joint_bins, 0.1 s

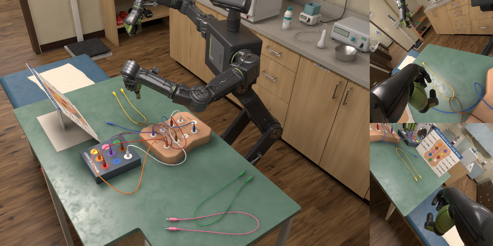R joints 82 91 -60 101 110 -77 -23, 404 -430 1109, -1 1 -100, 81 58 0, 11, tips 17 28 107, 17 66 108, 6 43 74, -10 40 66, -21 39 60. L joints 84 26 -63 67 109 -93 -57, 524 94 1065, -5 0 -100, 19 98 -1, 9, tips 18 -30 106, 18 -65 108, 6 -44 74, -10 -40 66, -21 -39 60. Torso joints 432. Base. Camera 806 1438 1989, -28 -73 -62, -94 35 1

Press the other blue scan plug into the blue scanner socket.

128 128 128 128 128 128 128 30 128 128 128 128 128 128 128 128 128 128 128 128 128 128 128 128 126 127 121 126 133 142 25 128 128 128 128 128 128 128 128 128 128 128 128 128 128 128 128 128 128 128
